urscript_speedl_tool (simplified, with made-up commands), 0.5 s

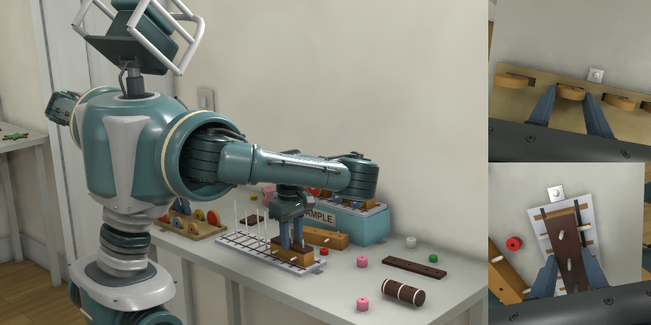R 80 702 1622, -1 100 1, -74 0 -67, 35. L -230 731 1981, 20 97 17, 67 -1 -74, 39. Base. Camera 762, -2 29 96, 100 6 0

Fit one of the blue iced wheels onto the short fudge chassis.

right: speedl(in_tool([0.000, -0.001, -0.013, 0.00, 0.00, 0.00]), a=5)
right: rq_move(149)
left: speedl(in_tool([0.018, 0.069, -0.107, 0.00, 0.00, 0.00]), a=5)
left: rq_move(170)
set_base([0.000, 0.000, 0.000])
